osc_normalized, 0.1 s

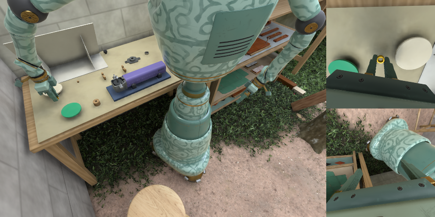R -23 -343 644, 11 44 -89, -53 78 32, 110. L 205 680 808, 0 -1 -100, 100 -3 0, 21. Base. Camera -528 354 1408, 60 -21 -77, -34 -94 -1

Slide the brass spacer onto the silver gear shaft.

[0.000, 0.000, 0.000, 0.000, 0.000, 0.000, -1.00, -0.009, -0.068, 0.063, 0.000, 0.000, 0.000, 0.74, 0.000, 0.000, 0.000]
